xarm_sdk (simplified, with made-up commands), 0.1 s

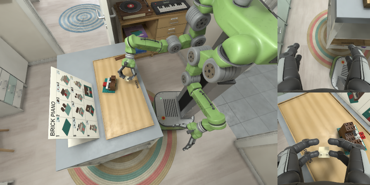R 517 27 89, 20 60 -78, 96 -28 3, 20, tips 18 -18 131, 18 18 131, -18 20 131, -18 -20 132. L 168 421 -10, 52 16 -84, 27 -96 -2, 126, tips 18 74 147, 18 -74 147, -18 -74 147, -18 74 147. Base. Camera 451 547 835, -2 -48 -88, -100 4 1
right.set_servo_cartesian([516.6, 26.5, 88.7, 178.0, -39.1, 74.9])
right.set_gripper_position(134)
right.move_thumb(18.4, -18.0, 130.7)
right.move_index(18.4, 17.8, 130.6)
right.move_middle(-18.4, 20.5, 131.4)
right.move_ring(-18.4, -20.4, 131.6)
left.set_servo_cartesian([167.8, 421.2, -9.9, -178.9, -33.2, 15.3])
left.set_gripper_position(850)
left.move_thumb(18.4, 74.0, 146.6)
left.move_index(18.4, -74.1, 146.5)
left.move_middle(-18.4, -74.1, 146.5)
left.move_ring(-18.4, 74.1, 146.5)
base.move(0.0, 0.0, 0.0)

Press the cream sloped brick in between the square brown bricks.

right.set_servo_cartesian([530.6, 28.4, 94.8, 177.3, -39.0, 66.1])
right.move_index(18.4, 17.7, 130.8)
right.move_middle(-18.4, 9.5, 126.4)
right.move_ring(-18.4, -9.9, 126.2)
left.set_servo_cartesian([167.8, 421.1, -9.9, -178.9, -33.3, 15.3])
